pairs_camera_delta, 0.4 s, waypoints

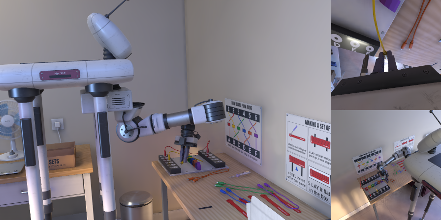R 93 258 1712, -15 98 -12, 83 5 -56, 11. Base. Camera 608, -5 -99 -16

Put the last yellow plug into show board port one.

position x=+72 y=-77 z=+104 rotation rx=+10.2 ry=+5.5 rz=-6.2 grip=-11 | base forward=+0 left=+0 turn_left=+0.0
